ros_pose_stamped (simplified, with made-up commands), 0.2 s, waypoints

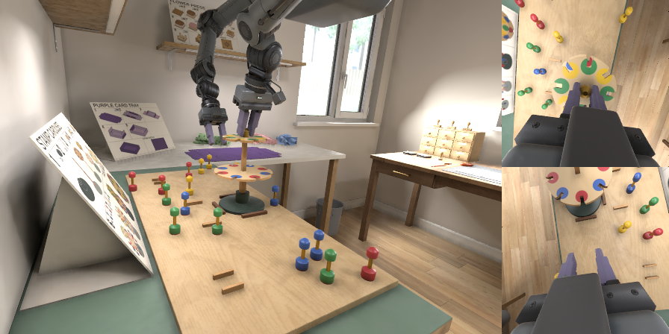R 250 -223 174, 0 53 -85, 100 0 -1, 38. L 262 0 242, 0 -34 -94, -100 1 -1, 22. Base. Camera 631 659 335, -50 -83 -25, -87 50 6
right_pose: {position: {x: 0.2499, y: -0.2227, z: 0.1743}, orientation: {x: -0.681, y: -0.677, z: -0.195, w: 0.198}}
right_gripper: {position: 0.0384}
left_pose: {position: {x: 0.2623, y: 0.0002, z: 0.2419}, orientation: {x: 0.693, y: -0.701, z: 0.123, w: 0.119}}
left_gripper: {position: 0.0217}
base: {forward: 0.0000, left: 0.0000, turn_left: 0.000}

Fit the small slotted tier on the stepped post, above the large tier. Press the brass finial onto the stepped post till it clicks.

right_pose: {position: {x: 0.2494, y: -0.2230, z: 0.1743}, orientation: {x: -0.681, y: -0.677, z: -0.195, w: 0.198}}
left_pose: {position: {x: 0.2609, y: 0.0017, z: 0.2344}, orientation: {x: 0.694, y: -0.701, z: 0.120, w: 0.116}}
left_gripper: {position: 0.0000}
base: {forward: 0.0000, left: 0.0001, turn_left: 0.000}
